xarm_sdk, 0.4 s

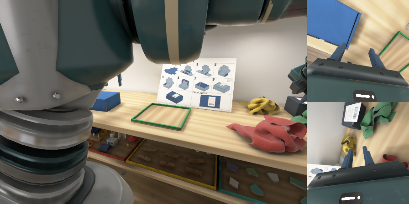R 424 -638 151, 69 -31 -65, -72 -38 -59, 30. L 535 162 152, 9 1 -100, 7 -100 0, 70. Base. Camera -189 -232 321, 92 21 -34, 22 -98 -3
right.set_servo_cartesian([424.5, -637.6, 150.7, -138.0, -28.9, -85.6])
right.set_gripper_position(229)
left.set_servo_cartesian([535.3, 161.7, 152.1, -180.0, -5.2, 4.0])
left.set_gripper_position(539)
base.move(0.0, 0.0, 0.0)

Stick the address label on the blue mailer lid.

right.set_servo_cartesian([460.2, -733.6, 141.8, -124.2, -16.4, -108.0])
left.set_servo_cartesian([535.3, 161.6, 152.0, -180.0, -5.1, 4.1])
base.move(0.1, 0.2, 0.0)
